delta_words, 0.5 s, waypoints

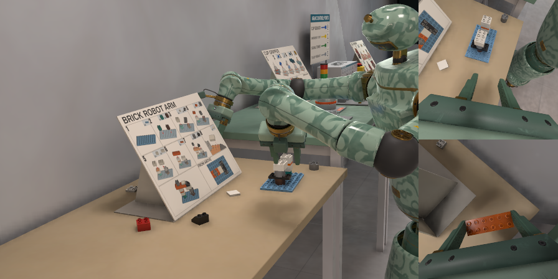R -22 383 1632, -42 88 -21, -46 -1 89, 95. L 185 346 1191, 18 82 54, 94 1 -33, 45. Base. Camera 1230, -1 23 97, 100 5 0

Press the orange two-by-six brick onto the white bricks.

R right 153 up 36 near 94 cw 27 close 3 L right 0 tipaway 0 B500500500
